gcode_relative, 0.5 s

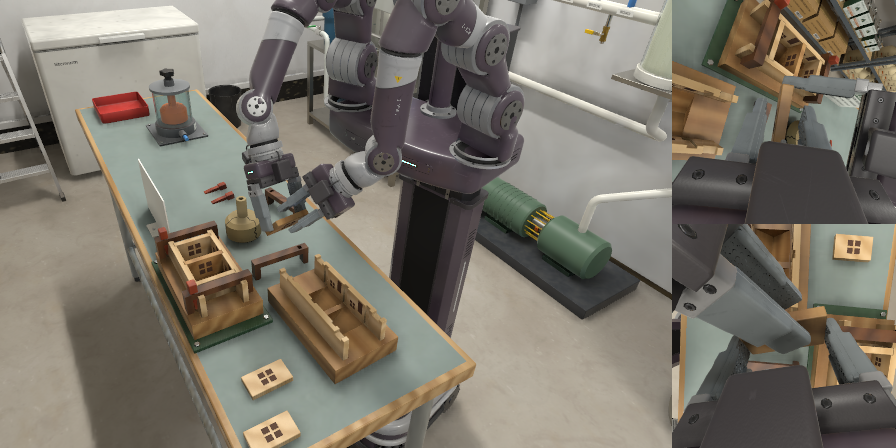R 439 -19 202, 9 46 -89, 99 0 10, 82. L 444 8 220, 51 -56 -65, -7 -79 61, 36. Base. Camera 982 615 782, -60 -55 -58, -69 72 3

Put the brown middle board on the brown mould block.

T1 G91 G1 X-0.4 Y0.2 Z0.2 A0.0 B0.0 C0.0 S71.7
T2 G91 G1 X-0.3 Y0.2 Z0.0 A0.0 B0.0 C0.0 S0.2
